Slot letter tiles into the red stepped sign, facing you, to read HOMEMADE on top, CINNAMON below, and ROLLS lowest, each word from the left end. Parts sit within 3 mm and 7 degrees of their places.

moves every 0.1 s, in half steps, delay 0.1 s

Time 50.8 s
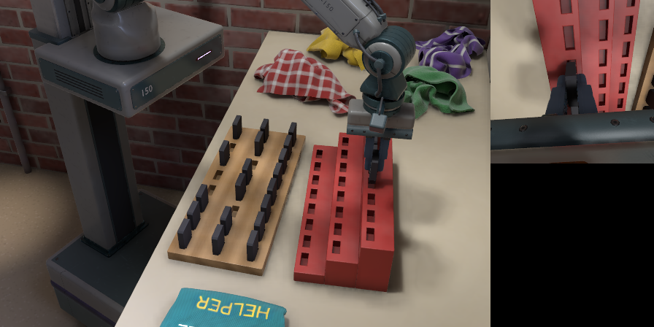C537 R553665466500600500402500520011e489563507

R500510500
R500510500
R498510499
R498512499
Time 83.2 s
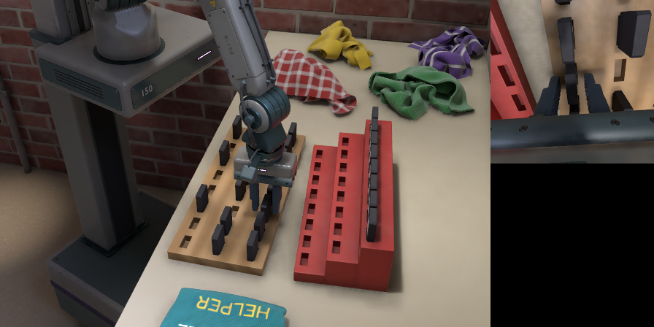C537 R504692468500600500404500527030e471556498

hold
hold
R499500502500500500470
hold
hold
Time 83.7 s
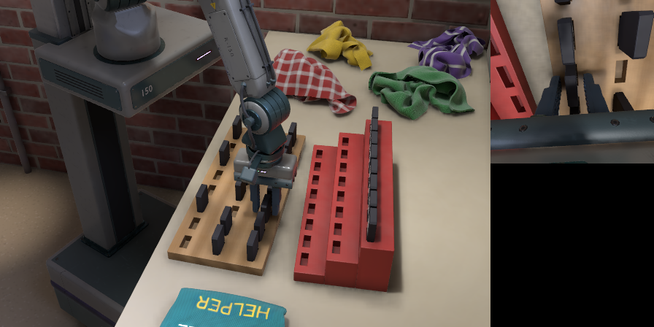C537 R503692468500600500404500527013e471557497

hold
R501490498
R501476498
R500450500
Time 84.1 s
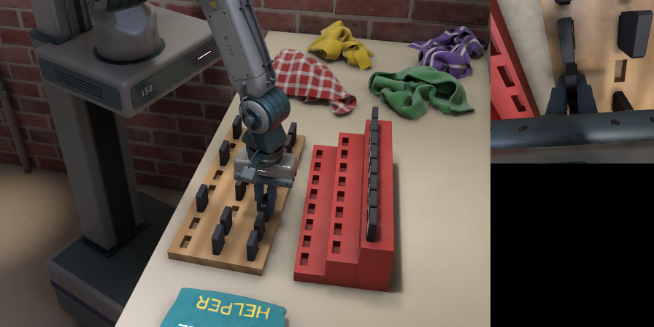C537 R504691468500600500404500527011e471557497

R500422500e479448532
R509404510500498500500
R525402525502496501500
R544420545501494503500
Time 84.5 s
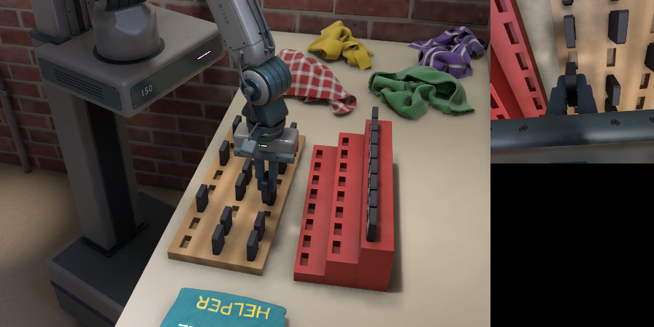C537 R505675469501600499404501527011e467547503

R565448564
R578476580500496500500
R582492586
R583500584500496500500
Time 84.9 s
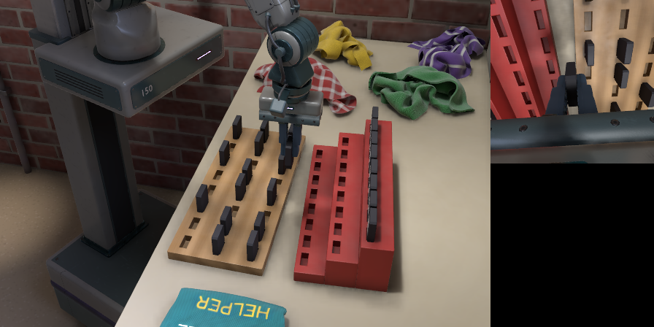C537 R518666483500600500403500524011e470540513

R583502584
R585506585500496500500
R582506586
R579510583501498498500
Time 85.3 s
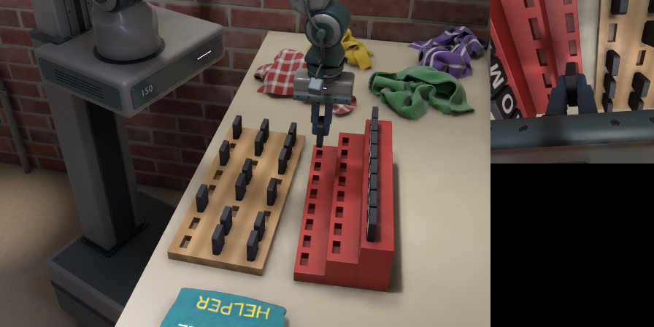C537 R534667500500600500402500521011e480542521

R573516576501498498500
R558526559500496500500
R536530534
R514526514
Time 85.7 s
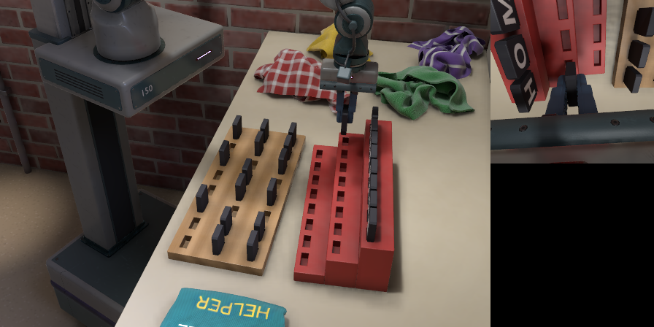C537 R548671514499600500402500519011e490546528

R501514503501500498500
hold
R500500500
hold
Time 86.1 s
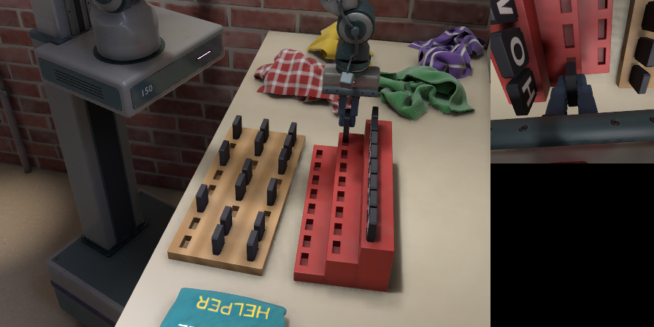C537 R549673514500600500402500519011e492549528

hold
R500502500
R501506498
R501510498
R501512498
R501512498
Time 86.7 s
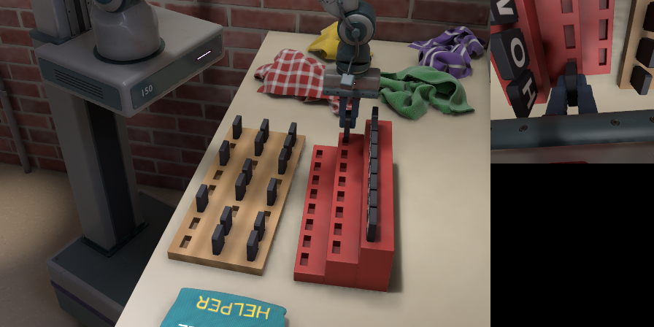C537 R549675514500600500402500519011e493550528

R501510498
R500510500
R500510500
R500510500
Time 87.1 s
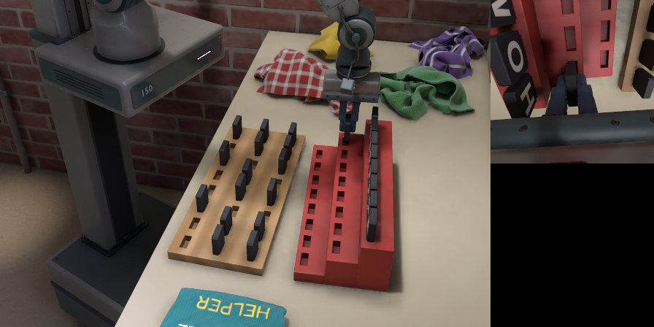C537 R549677514500600500402500519011e494551527

R500510500
R500512500
R500516500
R500518500
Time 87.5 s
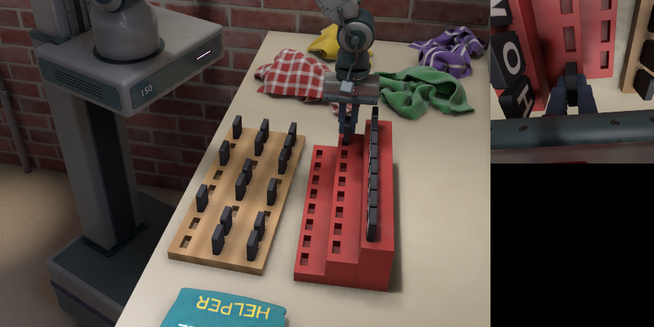C537 R549678514500600500402500519011e494552527

R501512498
hold
hold
hold
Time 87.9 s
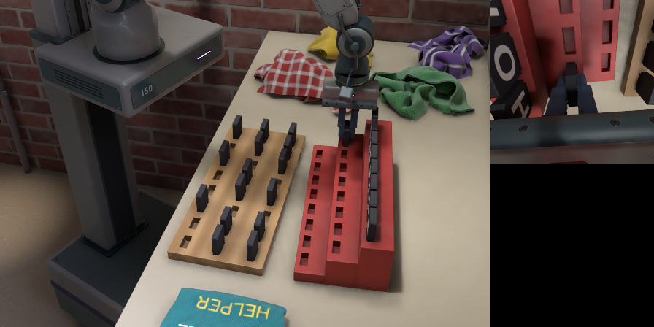C537 R549681514500600500402500519011e496554527

R500500500500500500519
hold
R500500500
hold
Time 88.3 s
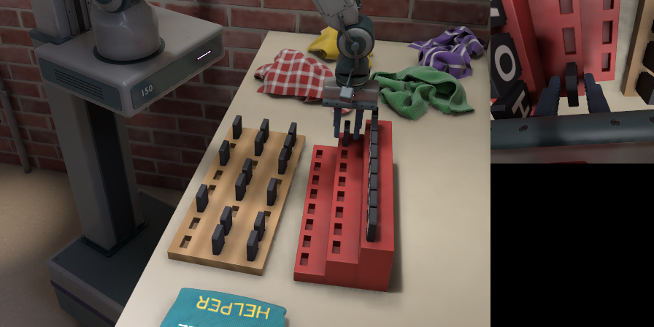C537 R549681514500600500402500519030e496554527

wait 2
R500484500
R498466499
R488440491e470460512
R474430479500502500500
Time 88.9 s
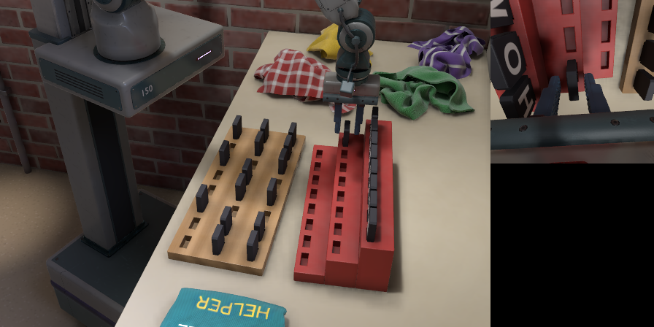C537 R549676514500600500402500519030e494552527

R449444456
R425476438500504500500
R411502426
R411512426500504500500
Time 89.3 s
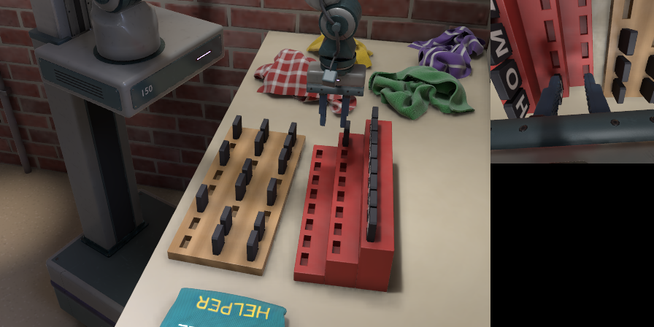C537 R537668504500600500402500521030e485543526

R411514426
R409514425500502500500
R409514425501502503500
R409514425499504502500
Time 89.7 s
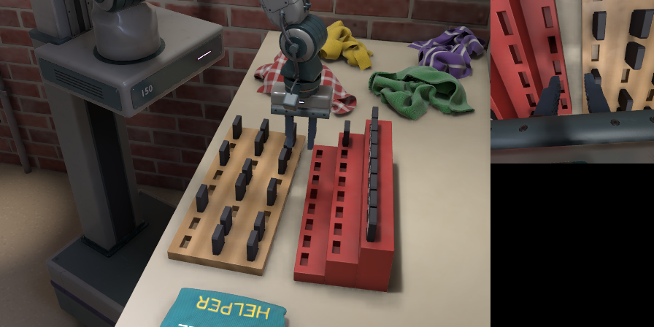C537 R519670489501600500403501523030e475541517

R411516426500504500500
R411516426
R411514426500502500500
R411516426e454510463
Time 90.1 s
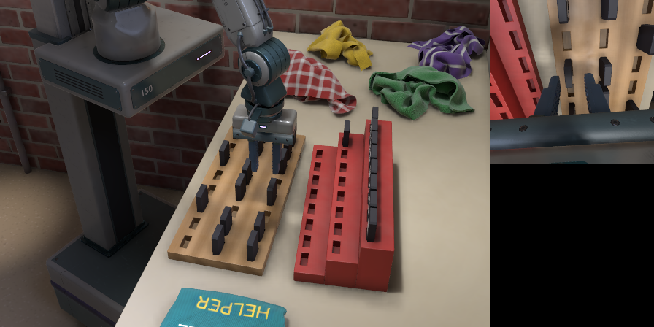C537 R501673475500600500403500525030e465542508

R418522431500504500500
R429530440
R453536460
R477534482499502502500
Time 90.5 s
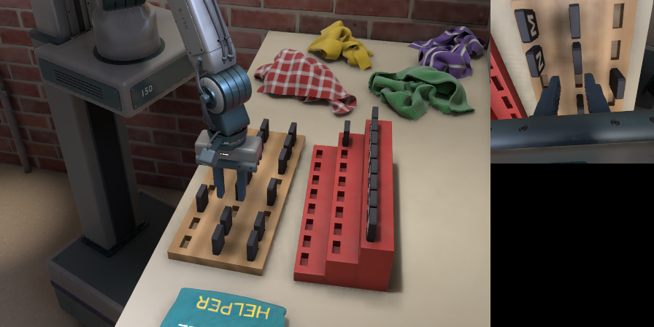C537 R485679461501600500404500527030e455547498

R495522496
hold
hold
hold
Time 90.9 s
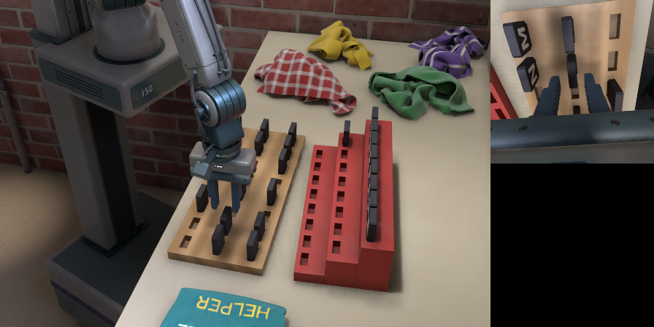C537 R484682460500600500404500528030e456549496

hold
R499510502
R499522502
R500536500
R501540498
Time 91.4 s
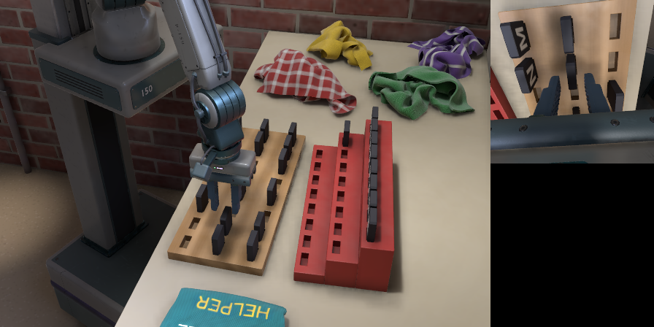C537 R484684460500600500404500527030e456550496

R500538500
R499530502
hold
R498506499
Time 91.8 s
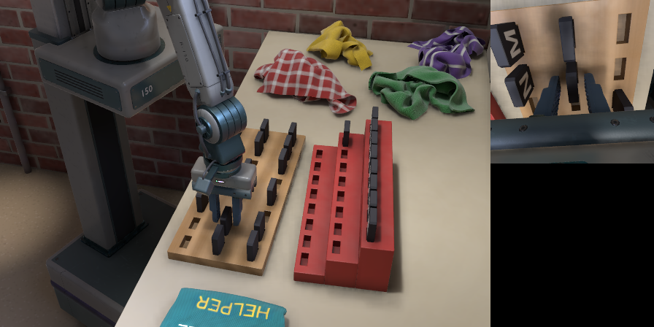C537 R484691460500600500404500527030e459555492

hold
hold
hold
R500498500500500500470
hold
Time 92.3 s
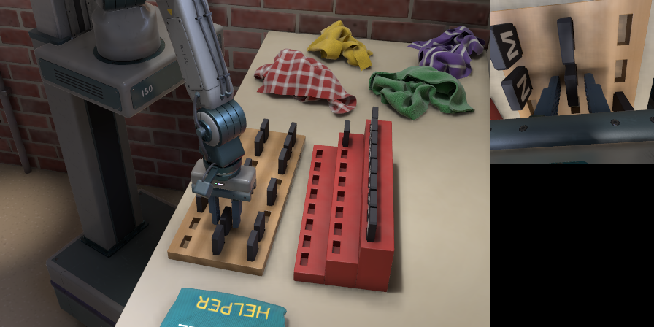C537 R484692460500600500404500527030e459556492

hold
hold
R500494500
R500480500
R502456501
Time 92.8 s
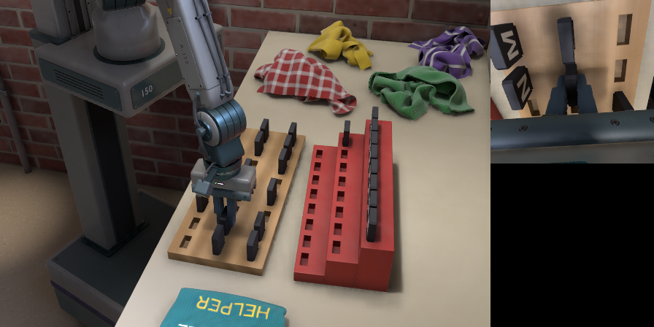C537 R484692460500600500404500527011e459555492

R503428503500498500500
R518416514
R544420530500496500500
R568440546500496500500
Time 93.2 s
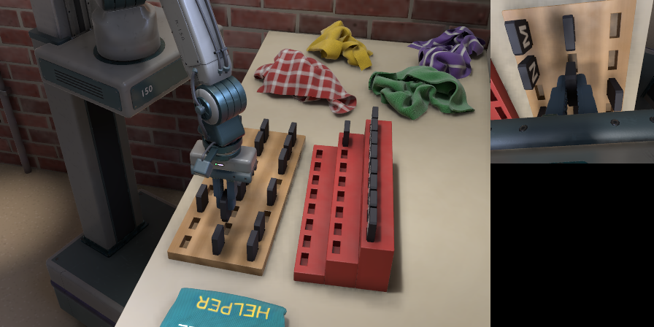C537 R485679461500600500404500527011e455547498

R585460557
R590478561500498500500
R594488563500496500500
R593492565
